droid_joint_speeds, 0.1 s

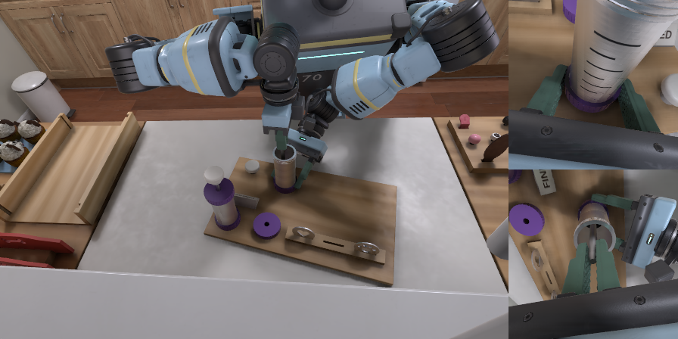R joints 142 40 -87 112 -68 98 0, 436 -154 169, -1 2 -100, -96 27 1, 9. L joints 145 -9 -123 121 25 -66 -54, 431 -146 27, 69 -52 -50, -61 -80 -1, 58. Torso joints 348. Base. Camera 889 -190 628, -64 -5 -77, 4 99 -9

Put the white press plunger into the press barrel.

[-0.01, 0.00, 0.00, 0.00, -0.01, -0.01, 0.00, 0.72, 0.00, 0.00, 0.00, 0.00, 0.00, 0.00, 0.00, 0.60, 0.000, 0.000, 0.000, 0.00]
